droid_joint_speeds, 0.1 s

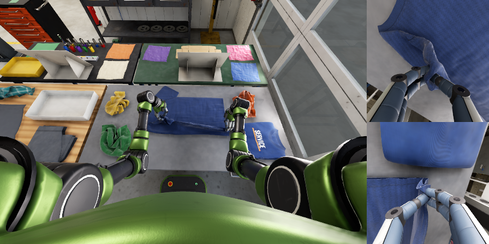R joints 14 14 78 10 -84 157, 493 -321 871, -49 1 -87, -86 -19 47, 0, tips 0 -8 145, 12 4 146, -12 5 147. L joints -1 14 86 31 -83 131, 561 152 920, -16 0 -99, 58 -81 -9, 0, tips 0 9 146, 12 -5 147, -12 -5 148. Torso joints 736. Base. Head 0 62. Camera 99 -1 1723, 47 0 -88, 0 -100 0

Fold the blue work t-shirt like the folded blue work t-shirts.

[0.00, 0.00, -0.01, 0.00, 0.00, 0.00, 1.00, 0.000, 0.000, 0.000, 0.000, 0.000, 0.000, 0.000, 0.000, 0.000, -0.01, 0.02, -0.01, -0.08, -0.03, 0.04, 1.00, 0.000, 0.000, 0.000, 0.000, 0.000, 0.000, 0.000, 0.000, 0.000, 0.000, 0.000, 0.000, 0.00, 0.00, 0.00]
